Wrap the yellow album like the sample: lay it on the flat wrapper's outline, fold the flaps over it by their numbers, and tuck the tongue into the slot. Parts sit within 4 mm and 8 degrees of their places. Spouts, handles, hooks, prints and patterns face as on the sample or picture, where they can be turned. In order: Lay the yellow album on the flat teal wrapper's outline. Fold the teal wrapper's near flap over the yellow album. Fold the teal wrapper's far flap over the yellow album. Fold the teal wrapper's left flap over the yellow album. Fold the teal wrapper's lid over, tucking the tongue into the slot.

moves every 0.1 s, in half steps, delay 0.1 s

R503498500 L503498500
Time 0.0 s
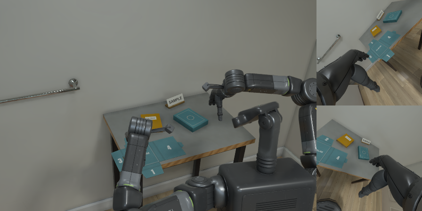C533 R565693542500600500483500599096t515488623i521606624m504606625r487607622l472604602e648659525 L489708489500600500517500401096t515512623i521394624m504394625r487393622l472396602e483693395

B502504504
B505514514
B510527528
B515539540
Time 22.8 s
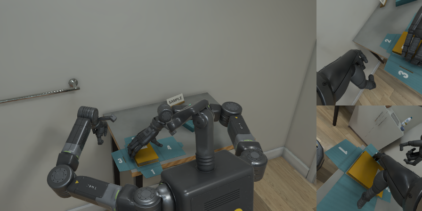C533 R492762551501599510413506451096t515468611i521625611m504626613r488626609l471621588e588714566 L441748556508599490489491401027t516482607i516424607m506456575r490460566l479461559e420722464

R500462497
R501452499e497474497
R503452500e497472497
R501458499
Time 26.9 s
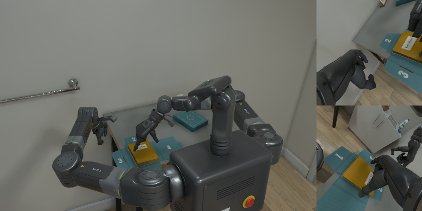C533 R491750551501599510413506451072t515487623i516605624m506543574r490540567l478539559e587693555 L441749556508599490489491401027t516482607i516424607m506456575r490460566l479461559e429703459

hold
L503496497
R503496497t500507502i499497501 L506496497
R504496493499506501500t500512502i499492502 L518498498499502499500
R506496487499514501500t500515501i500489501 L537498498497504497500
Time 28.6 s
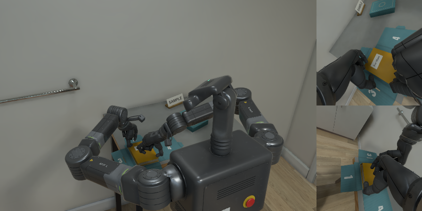C533 R497752534498600505402497521029t516514613i516574607m506543574r490540566l478539559e595690556 L477753555512596477476480405027t516482607i516424607m506456575r490460566l479461559e436705470

R510514468500538506500t500500496i500501500m501500500r500500501l501500500e480526495 L511516499
R511516470500538506500t500498500i500501500r500500501 L507518501
R513522468500538506500t500499499i499504501m500500501r500500501 L503520500
R511522470500538506500 L503518500
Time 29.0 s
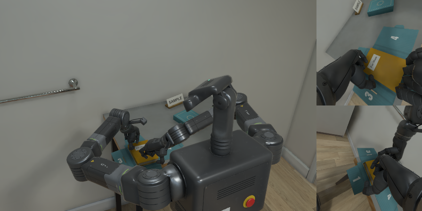C533 R499756528496600505411494546028t516516608i517574607m507543574r490540566l479539559e591696555 L479757555512596477476480405027t516482607i516424607m506456575r490460566l479461559e438707471

R511524467502538504500 L501516499
R511524467502538504500 L501512499
R510522471502534504500e462536485 L500510500
R509518478500526503500e470528486 L501508499
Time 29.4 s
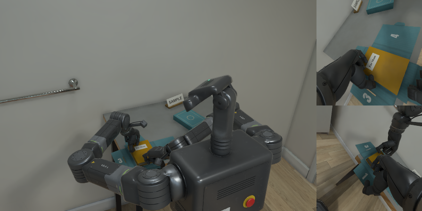C533 R501761521493600507429490570027t516518606i516576608m506543574r490540566l479539559e583707552 L479761555512597477476480405027t516482607i516425607m506456575r490460566l479461559e438709471

R505512486500516503500e481516491 L500508497499500501500
R504506493500508500500e488510495 L500508497i499499502
R501502499500504500500
Li499498503
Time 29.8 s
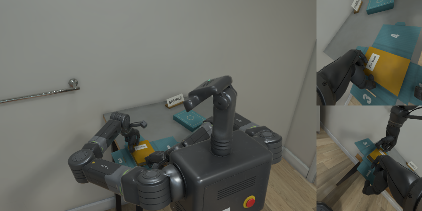C533 R502763520493599508435490575027t516518606i516576608m506543574r490540566l479539559e580709550 L479761556512597478476481405026t516482607i517426606m506456575r490460566l479461559e438709471

Li499497503
Li499496503
hold
R501502501 L500510494i499495503
R501508501 L500514494
R499514504 L500518494i499494503
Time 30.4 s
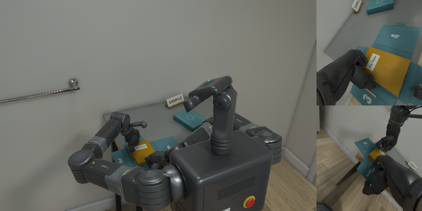C533 R502764520493599508435490575027t516518606i516576608m506543574r490540566l479539559e580710550 L479761556512597478476481405026t516482607i517426607m506456575r490460566l479461559e438709471

R496516507 L500522494
R495512512 L500524494
R495506512 Li498492504
R495500512
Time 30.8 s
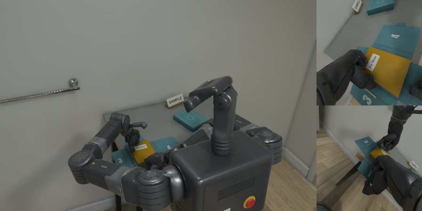C533 R501767521493599508435490575027t516518606i516576608m506543574r490540566l479539559e580711550 L479761556512597479476483404025t516482607i517427606m506456575r490460566l479461559e438710471

R496498510 Li498490505
hold
Li498489505
hold
Li497488506
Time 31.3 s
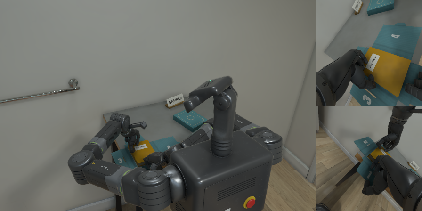C533 R500767523493599508435490575027t516517607i516576608m506543574r490540566l479539559e581711550 L479761556512597479476483404026t516482607i517427606m506456575r490460566l479461559e438710471

R500500503
R500498503t499501500 Li497487506
R499494504
R499488504t499502500 Li497487506
R499480507 Li497486506
R498474509t500502499e499482504
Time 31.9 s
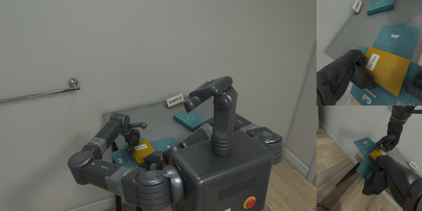C533 R500766523493599508435490575028t516517607i516576608m506543574r490540566l479539559e581711550 L479761556512597480476483404026t516482607i516426607m506456575r490460566l479461559e438710470

R496472513e497476506
R495474514 Li497486505
R494474519t499503498
R491476522 Li497485505
